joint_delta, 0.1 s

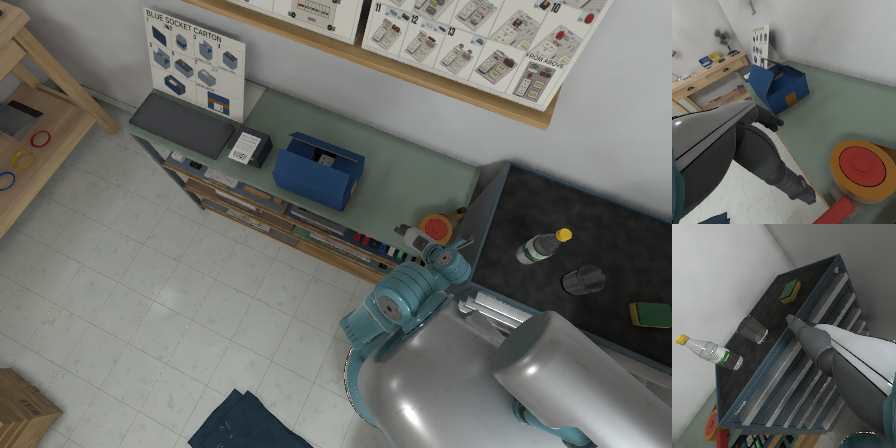R joints -50 13 9 135 72 -33 36, 252 -170 1050, 34 92 -22, 84 -39 -36, 29, tips 55 104 74, 27 143 97, 4 153 102. L joints -19 3 -8 139 -44 -110 101, 260 336 1015, 33 8 -94, 25 -97 0, 96, tips 15 12 123, 21 -106 124, 4 -107 125. Torso joints 478. Base. Camera -137 238 2072, 21 26 -94, 76 -65 -1

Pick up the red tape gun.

R498498498502496501500499t500501500i500501500 L497501504502504502500500t500500500i500500500m500500500 B511467497
